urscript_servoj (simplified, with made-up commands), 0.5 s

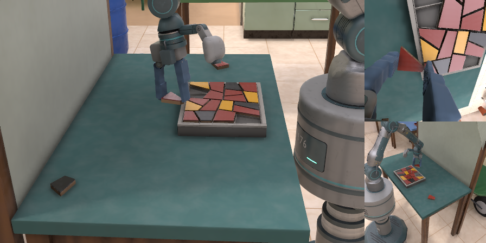R joints 18 27 110 8 53 -65, 480 -119 78, -12 16 -98, -65 73 20, 57. Torso joints 140. Base. Camera 870 1006 604, -29 -85 -45, -94 33 -2
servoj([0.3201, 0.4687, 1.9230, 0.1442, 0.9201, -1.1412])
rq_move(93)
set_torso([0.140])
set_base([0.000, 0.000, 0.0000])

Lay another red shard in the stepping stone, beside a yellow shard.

servoj([0.5121, 0.3888, 2.0642, 0.0057, 0.8845, -1.5746])
rq_move(105)
set_base([0.000, 0.000, 0.0001])
